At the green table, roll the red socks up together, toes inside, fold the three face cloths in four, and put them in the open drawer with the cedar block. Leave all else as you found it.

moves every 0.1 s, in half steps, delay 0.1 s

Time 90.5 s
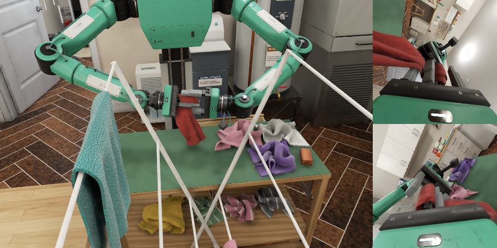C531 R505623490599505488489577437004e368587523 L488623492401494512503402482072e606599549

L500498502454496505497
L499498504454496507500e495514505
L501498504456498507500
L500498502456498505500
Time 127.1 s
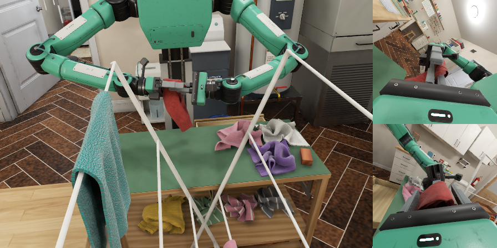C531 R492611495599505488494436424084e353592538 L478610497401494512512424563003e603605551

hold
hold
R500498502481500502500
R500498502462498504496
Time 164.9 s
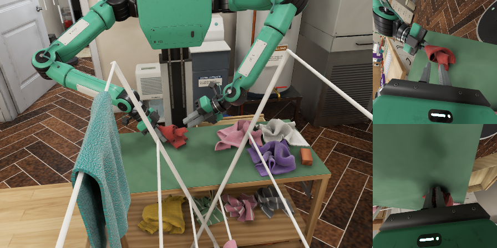C531 R471668497560580493513499599007e356598538 L493651496418557507556577530028e586546525

L511524517495494513508
L509522516495494513500
L507522518496494511500
L496518511
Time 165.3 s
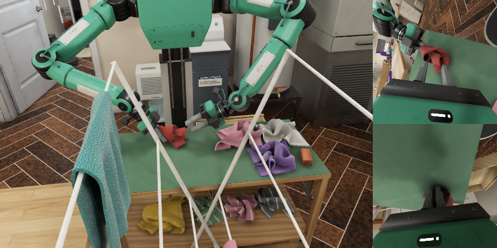C531 R471668497560580493513499599007e356598538 L495656499413549502548583530036e596558529

L485514505500498502500
L479510502
L477510503
L479510504
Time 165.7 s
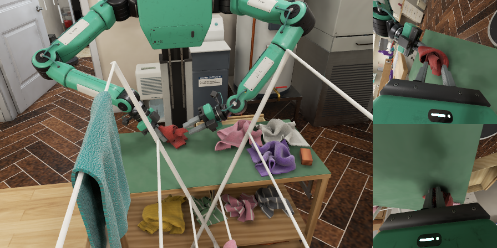C531 R471668497560580493513499599007e356598538 L491659500413548501547583530036e594563528

L481508502
L489504502
hold
L500498502
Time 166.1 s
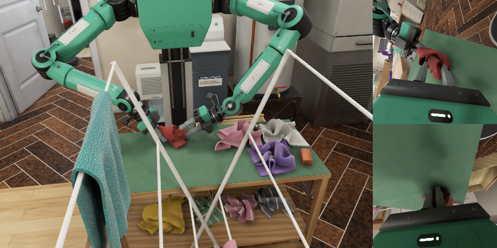C531 R471668497560580493513499599007e356598538 L488660500413549501547583530036e592565527

hold
L500498502500500502464
hold
hold
hold
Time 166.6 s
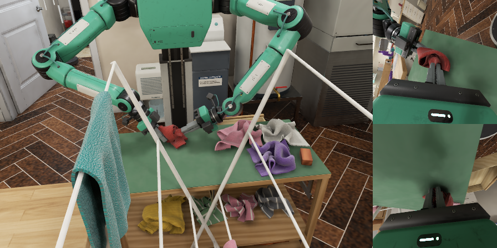C531 R471668497560580493513499599007e356598538 L488660500412548501546584530002e592565528

L500498502
L489500502
L479500502
L475500501
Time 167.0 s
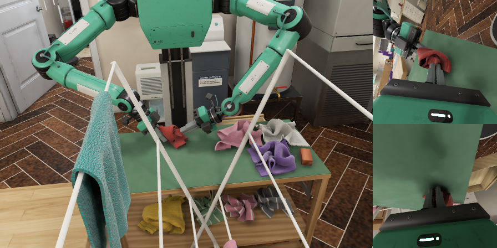C531 R471668497560580493513500599007e356598538 L485661500412548501546584530002e591566527

L476500499
L475500501
L473500501
L475500501
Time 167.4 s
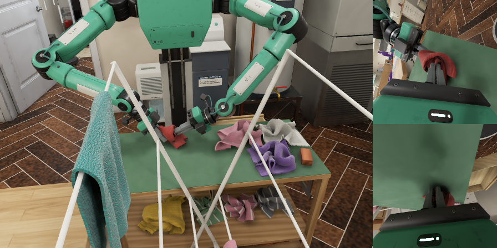C531 R471668497560580493513499599007e356598538 L480661499412548501546584530002e587567525

L475500501
L485498503
L495498503
R502498502 L502498502500500500500
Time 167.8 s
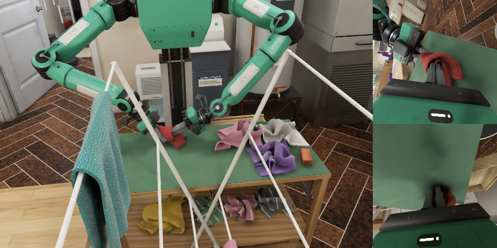C531 R471668497560580493513499599007e356598538 L476661499412548501546584530002e585568524

hold
hold
L491502502
L485504501500500500511
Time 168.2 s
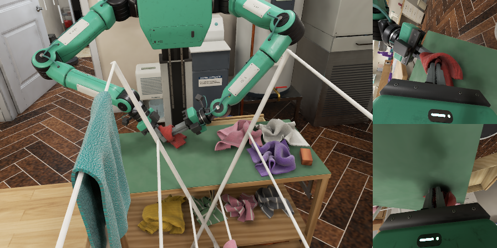C531 R471668497560580493513500599007e356598538 L476661499412548501546583530002e585568524

L487504501
hold
hold
hold
hold
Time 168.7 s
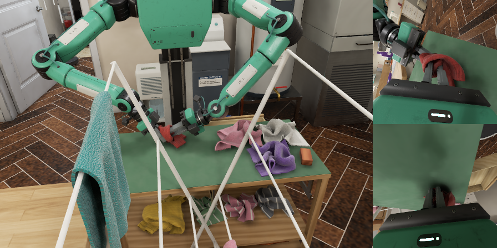C531 R471668497560580493513499599007e356598538 L475662499412548501546583530013e583569524

L500498502
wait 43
L502498502
L508494502
L516490501
L520488502
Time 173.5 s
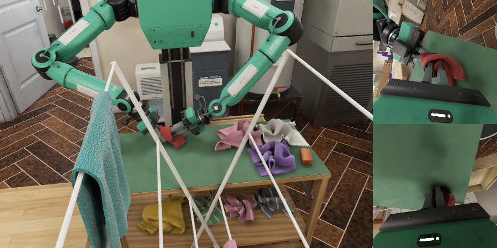C531 R471668497560580493513499599007e356598538 L476661499412548501546583530013e585568524

L520488502
L520488502
L522486501
L531478500
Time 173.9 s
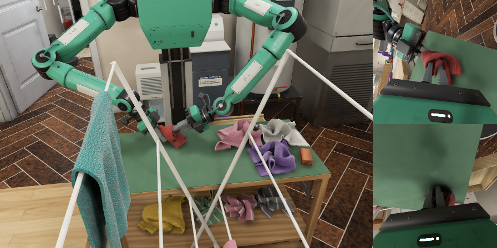C531 R471668497560580493513499599007e356598538 L481659499412548501546583530013e588565525

L538472502
L540472502
L536474501
L522482502
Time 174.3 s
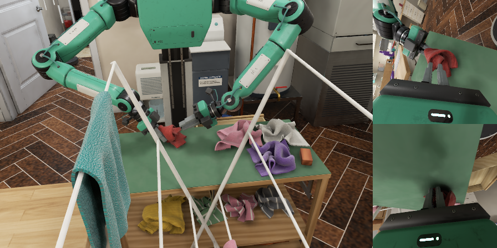C531 R471668497560580493513500599007e356598538 L489653499412548501546583530013e594558528

hold
hold
hold
L502498502
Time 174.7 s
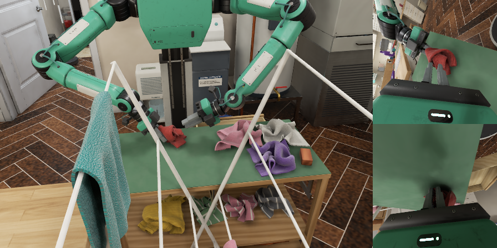C531 R471668497560580493513499599007e356598538 L490652499412548501546583530013e594557528

hold
hold
L498508502500500500513
L495520503500500500527
L493524505
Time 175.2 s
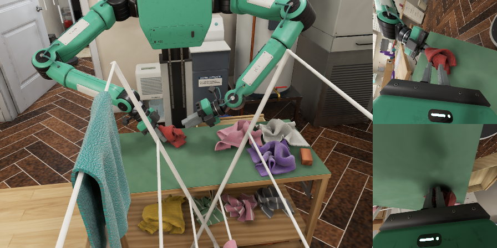C531 R471668497560580493513500599007e356598538 L489654499412548502546583530036e593559528

L493522505
L489514504
L487510503
L485508501
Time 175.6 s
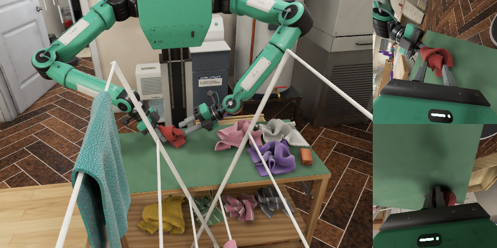C531 R471668497560580493513500599007e356598538 L487658500412548502546583530040e592563527

L485506501
hold
hold
hold
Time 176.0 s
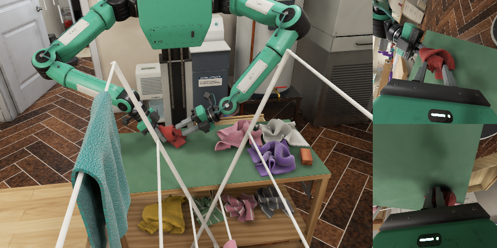C531 R471668497560580493513499599007e356598538 L485659499412548501546583530040e590564526

L502502502500500500480
L500506502500500500460
L500508502
L500506502
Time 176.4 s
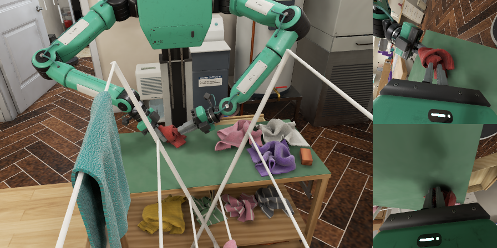C531 R471668497560580493513499599007e356598538 L485661499412548502546583530000e590565526

hold
hold
L492498500
L482500500
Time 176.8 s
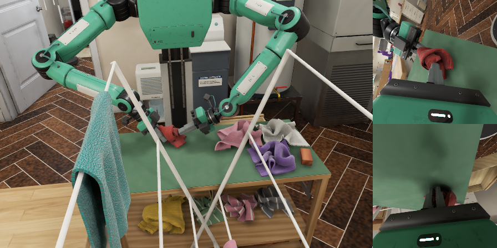C531 R471668497560580493513500599007e356598538 L484661499412548502546583530000e589566526

L477500501
L478500499
L478500499
L477500501
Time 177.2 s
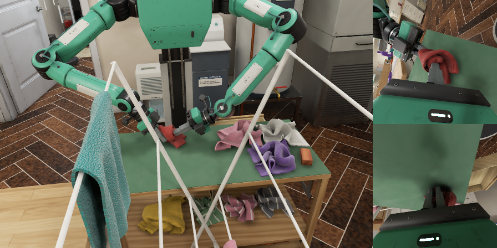C531 R471668497560580493513499599007e356598538 L479662499412548502546583530000e586567525

L477500501
L478500499
hold
L495498503
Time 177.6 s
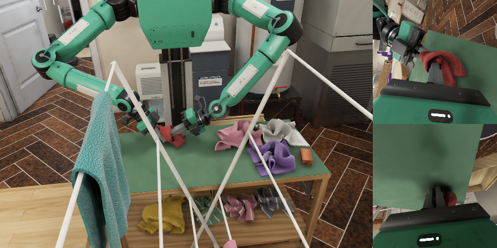C531 R471668497560580493513499599007e356598538 L475662498412548502546583530000e583569524

hold
L500498502
hold
hold
R504498503498500500540
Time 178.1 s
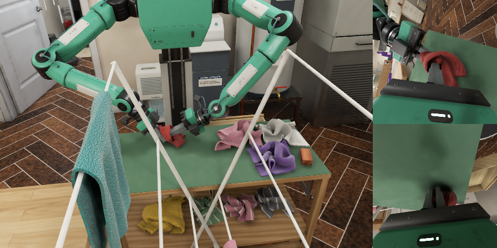C531 R471668497560580493513499599007e356598538 L475662499412548502546583530000e583568524

R504498503498500500540
R504498503500500500540
R502498502500498500540
R502498500500498500533
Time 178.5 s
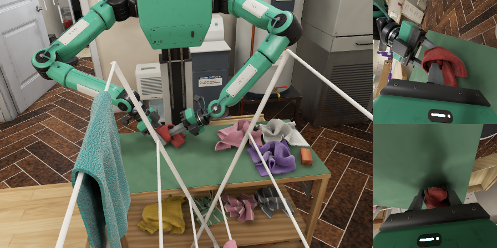C531 R471668497560580493512500599078e356598538 L475662499412548502546583530000e583569523

hold
R504498503
R513498505
R522498504
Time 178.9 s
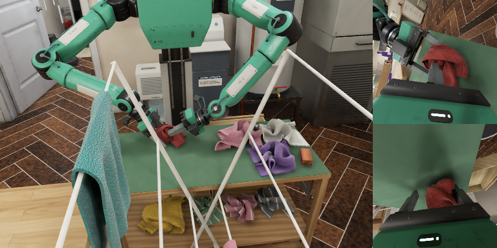C531 R472668497560580493512500599090e357598537 L475662499412548502546583530000e583569524

hold
hold
R502498502
hold
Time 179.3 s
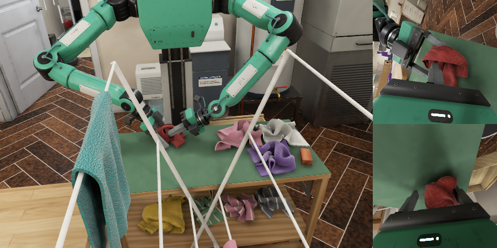C531 R474668497560580493512500599090e358599537 L475662499412548502546583530000e583569524

R502498502500500500465
hold
hold
hold
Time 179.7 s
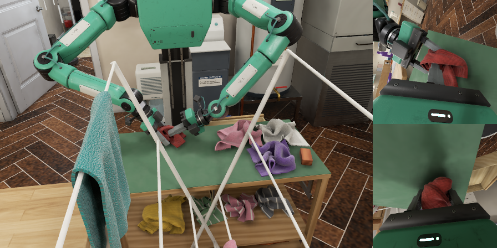C531 R474668497560580493512500599055e358599537 L475662499412548502546583530000e583569524

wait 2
R500498502500502500490
R500498502500502500490
R502498502500500500490
R502498502500500502490
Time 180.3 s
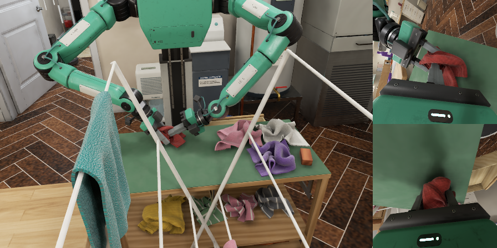C531 R474668498560580493513500599045e358599537 L475662499412548501546583530000e583569524

R502498502500500502490
R502498502498500500490
hold
R500498500500500500500
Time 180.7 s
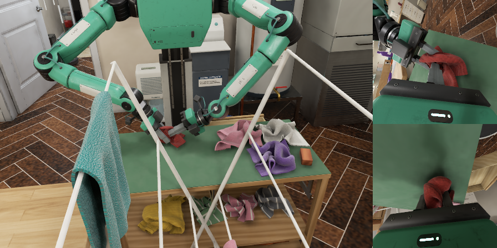C531 R474668498560580492512500599030e358599537 L475662498412548501546583530000e583569524

R500498500500500500490
R502498500500500500490
R502498498500500500490
R502498498500500500490
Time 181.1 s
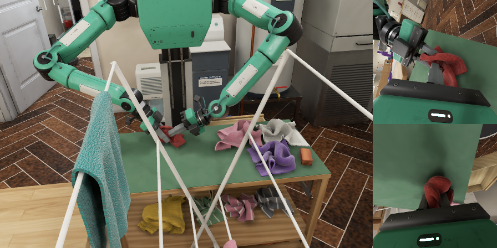C531 R474668498560580493512500599015e358599537 L475662498412548501546583530000e583569524

R502498500500502500493
R502498500500502500493
R502496500500500500494
R504498501500500500494
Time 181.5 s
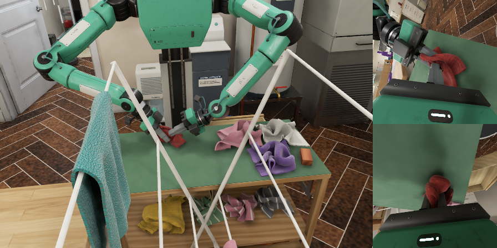C531 R474668498560580493512500599011e358599537 L475662498412548501546583530000e583568524

R504498501500500500494
hold
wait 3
L513490505
L529480506
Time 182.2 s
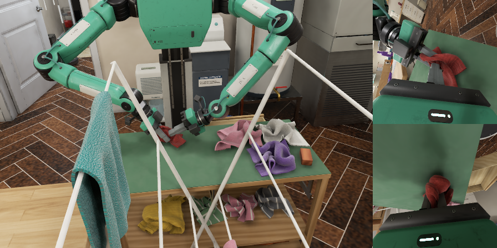C531 R474668498560580493512500599011e358599537 L476661498412548501546583530000e584568524

L538476504
L538474502
L537474499
L538476502
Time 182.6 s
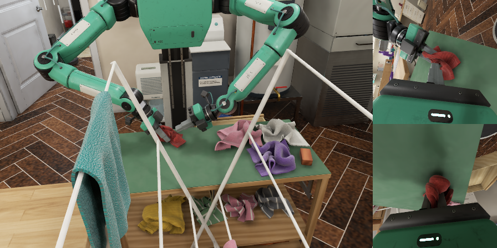C531 R474668497560580493512500599011e358599537 L484656498412548501546583530000e590561526

L538476502
L535476501
L522486502
L508494502
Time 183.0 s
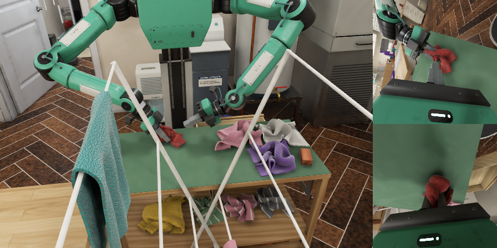C531 R474668498560580493512500599011e358599537 L491652498412548501546583530000e594556528

hold
hold
R500484502 L502486500489506504515
R500470502 L504472499478510508530
R502464502 L506466501476512509500
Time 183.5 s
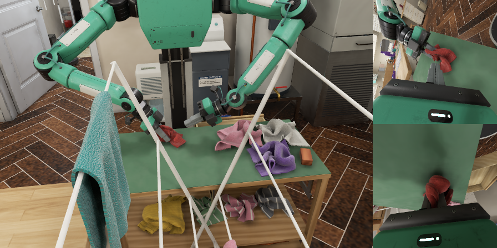C531 R474666497560580493512500599011e358598537 L491650498412547501546586524021e597556530

R502464502e495482493 L506468501478512508515
R500462500e495480493 L506468499476514509500
R500464502e497482493 L506468499476514509515
R502466502 L506468501476512509500
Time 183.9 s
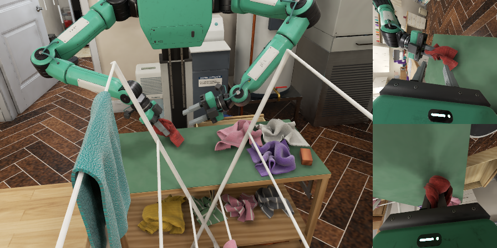C531 R474658497560580493512500599011e356594536 L493643498409541502541591504055e601556532

R502464502 L504468501476512509504
R500466500 L502476498472510508500
R498470498 L501482496470508508505
R498472498 L501486496468508506500
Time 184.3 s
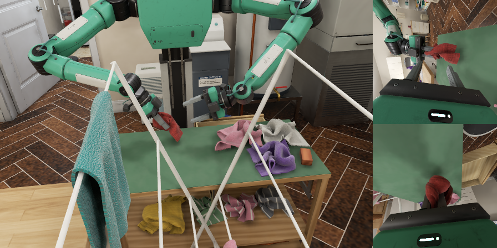C531 R474651497560580493512500599011e355591535 L493637497407536502535592482069e605558535

R498474498 L499488494468508506504
R496474497 L497486493468508508500
R497472495 L499486496468508508505
R499472496 L501486496468506508500
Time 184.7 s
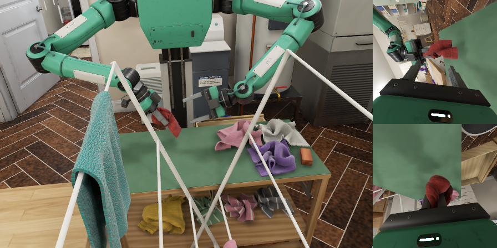C531 R473646496560580493512500599011e354589535 L493635495405531500528586459078e608563538

R498472498 L501486496468506508504
R498474498 L501486496468508508500
R498474498 L499486496468508508505
R499472496 L496486497468508508500
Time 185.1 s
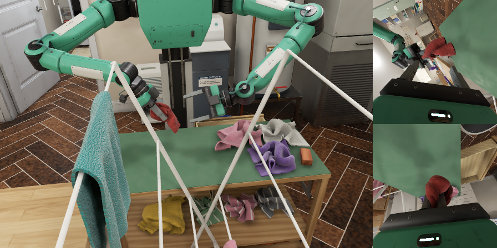C531 R473640495560580493512500599011e354587534 L493632494403526499521575437087e610568541

R499472496 L498486498468508508505
R498472498 L501486496468508508500
R496472497 L501486496468508508504
R496472497 L499484496468508508500
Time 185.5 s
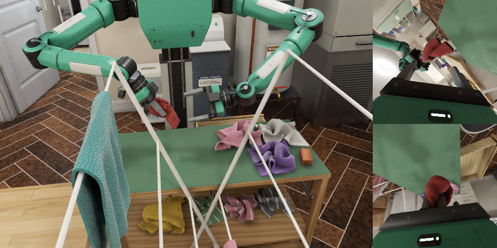C531 R472634494560580493512500599011e353584533 L493629493402520499512558419096e611573543

R498474498 L498484498468508508505
R499474496 L498486498468508508500
R499474496e499484494 L500486498468506508504
R496472497 L500486498468506508500
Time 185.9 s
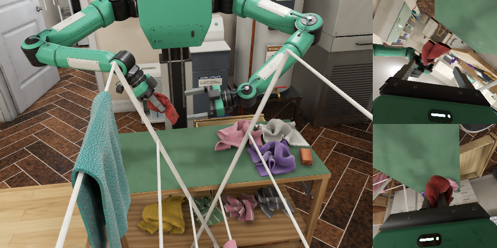C531 R472629493560580493512500599011e353581533 L492627492401514501504537407105e612577544

R496472497 L498486498468508508505
R498472498 L498486498468508508500
R498474498 L498488498470508506500
R500484500 L500492500483504505500
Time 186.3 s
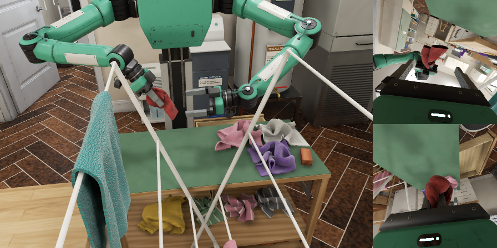C531 R471623491560580493512500599011e353579532 L492624491401509504497514401110e611581545

L500496502
hold
L500496502500500500500
hold
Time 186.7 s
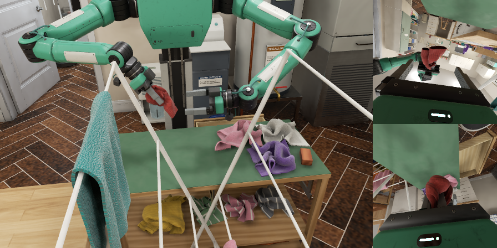C531 R471622491560580493512500599011e353578532 L492624490400508505496509400110e611581545

hold
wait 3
R503498505498516500500 L499500504498500500496
R505498505498530500500 L501500504498500500492
R505496507500534500500 L501500504498500500500
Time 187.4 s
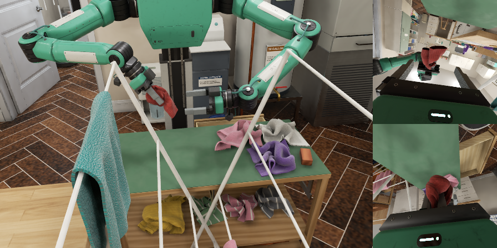C531 R472622492559580488520500598011e352579532 L492624491400509505496508400102e611582545

R504498509500534500500 L501500504498500500496
R504500509500534500500 L501502504498500502500
R505500507500534500500 L501502504498500502496
R503498507500536500500e512508490 L501500504
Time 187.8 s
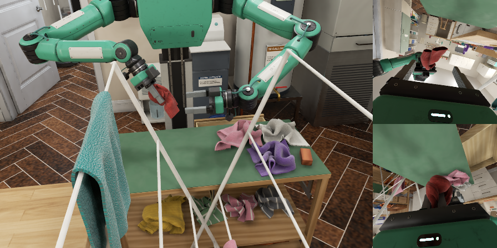C531 R472622493554580474544500590011e353581532 L492624491400508505496506400094e611582545

R503496507500536500500 L501500504498500500496
R502496509500534500500 L503502505
R502498509500534500500 L501502504498502500495
R502498509500534500500 L501502504496502499500
